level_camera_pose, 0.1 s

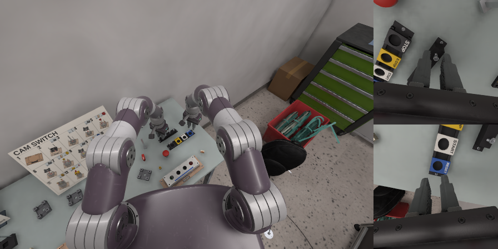R 31 808 542, 0 100 1, -88 0 47, 20. L -153 843 498, 0 100 0, -89 0 46, 20. Base. Camera 898, 0 82 57, 100 0 0
R508702385500600501412500547020 L462711374500600500411500546020 B500500500

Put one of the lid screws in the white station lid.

L462712374500600500411500546020
